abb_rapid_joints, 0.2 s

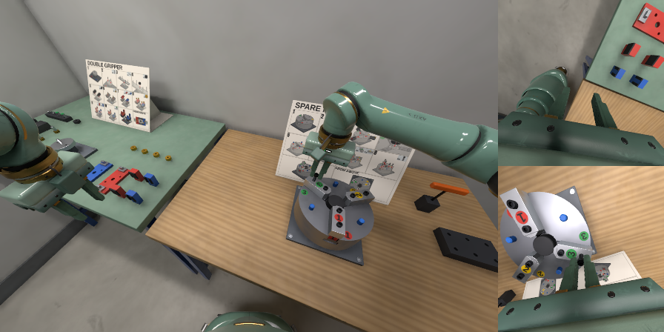R joints 88 43 -79 104 -136 119 -133, 480 -198 167, -1 -1 -100, 45 89 -1, 12. L joints 107 86 -95 129 131 -114 -19, 348 376 197, -1 0 -100, 99 -17 0, 42. Torso joints 322. Base. Camera 152 1 539, 69 1 -72, 1 -100 0
T_ROB_R: MoveAbsJ [88.2,42.5,-78.9,104.0,-135.9,119.3,-133.2], vmax, fine, tool0;
T_ROB_R: g_MoveTo 12.0;
T_ROB_L: MoveAbsJ [106.7,86.0,-94.5,128.8,131.3,-114.1,-19.0], vmax, fine, tool0;
T_ROB_L: g_MoveTo 41.6;
Set_torso [322.5];
Set_base [0.0,0.0,0.0];

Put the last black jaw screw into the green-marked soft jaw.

T_ROB_R: MoveAbsJ [87.5,42.5,-79.0,103.9,-136.3,118.7,-133.0], vmax, fine, tool0;
T_ROB_R: g_MoveTo 0.4;
